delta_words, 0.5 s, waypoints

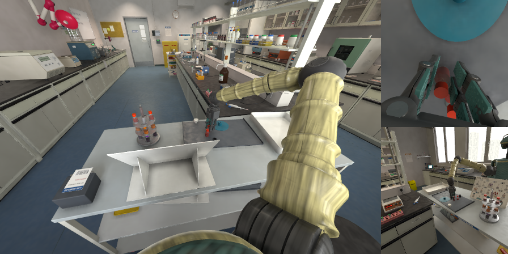R 149 559 771, -6 100 -4, 54 0 -84, 28. Base. Head -37 36. Camera 607, 0 59 81, 100 0 0

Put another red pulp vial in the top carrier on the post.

R left 155 up 120 near 8 ccw 12 close 16 B500500500
